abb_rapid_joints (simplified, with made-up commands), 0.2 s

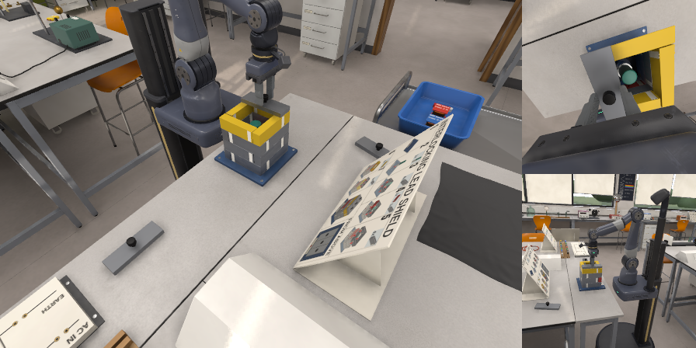R joints 1 5 105 0 70 -1, 365 -6 202, -1 -1 -100, 1 -100 1, 40. Torso joints 559. Base. Camera 820 -595 644, -44 54 -72, 79 61 -3
MoveAbsJ [0.9,4.9,105.4,-0.4,70.0,-1.4], v10, fine, tool0;
g_MoveTo 40.3;
Set_torso [559.4];
Set_base [0.0,0.0,0.0];

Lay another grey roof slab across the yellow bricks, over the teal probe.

MoveAbsJ [0.8,4.1,104.0,-0.4,72.2,-1.3], v60, fine, tool0;
Set_base [0.1,0.0,0.0];
